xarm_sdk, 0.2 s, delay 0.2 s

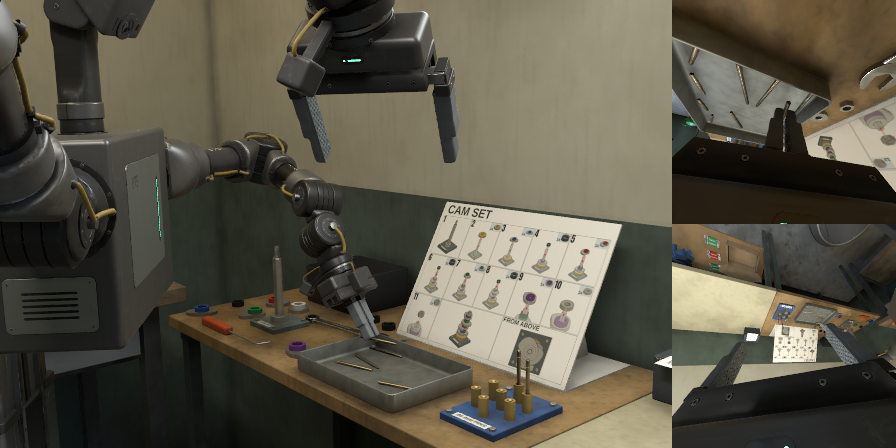R 445 -428 453, 21 53 -82, -93 37 0, 110. L 475 283 53, 40 -35 -85, 68 74 1, 5. Base. Camera 384 -1127 502, 2 99 -17, 100 -3 -3
right.set_servo_cartesian([445.5, -428.1, 453.3, -179.9, 34.8, -111.8])
right.set_gripper_position(850)
left.set_servo_cartesian([474.6, 282.7, 52.7, 179.0, 32.2, 136.9])
left.set_gripper_position(36)
base.move(0.0, 0.0, 0.0)

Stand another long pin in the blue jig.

right.set_servo_cartesian([445.1, -428.3, 453.3, -179.9, 34.8, -111.9])
left.set_servo_cartesian([504.3, 232.0, 120.5, 153.8, 26.0, 100.7])
left.set_gripper_position(0)
